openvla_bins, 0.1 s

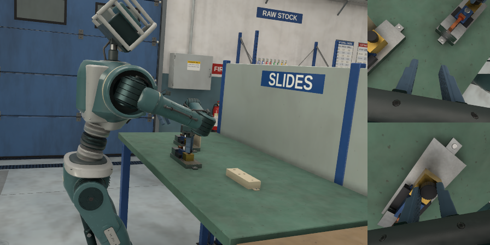R 25 126 1661, -7 99 15, -30 12 -95, 27. L -97 -2 1895, 40 89 -22, -61 8 -79, 36. Base. Camera 451, 7 -99 -15

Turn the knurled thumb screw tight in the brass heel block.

128 127 128 125 169 136 0 128 128 128 128 128 128 84 128 128 128
